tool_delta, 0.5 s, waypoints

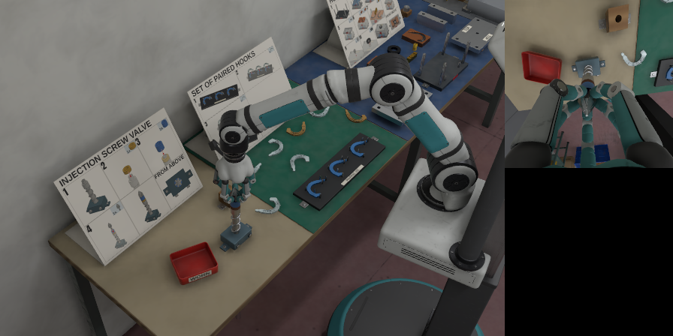R -43 1306 1163, 0 100 -1, 97 0 -26, 22, tips 0 -19 145, 16 -5 144, 9 15 145, -14 15 145, -21 -6 145. Base. Camera 1512, 0 72 70, 100 0 0

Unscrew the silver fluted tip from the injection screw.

R500501500500500500499t501531477i467513470m475471467r528467463l545500464 B500500500
